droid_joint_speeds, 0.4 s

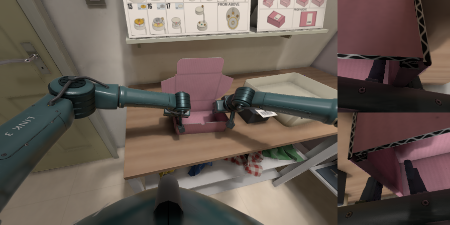R joints 86 52 -102 101 -127 55 -119, 575 -252 46, 57 1 -82, -4 100 -1, 35. L joints 87 3 -108 77 -124 72 -97, 567 -26 26, 55 9 -83, 2 99 12, 24. Torso joints 296. Base. Head 0 43. Camera 110 1 470, 73 0 -68, 0 -100 0

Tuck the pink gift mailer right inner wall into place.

[0.12, 0.03, 0.03, 0.06, 0.26, 0.17, -0.14, 0.68, 0.00, 0.00, 0.00, 0.01, 0.00, 0.00, 0.00, 0.79, 0.000, 0.000, 0.000, 0.000, 0.00, 0.00]
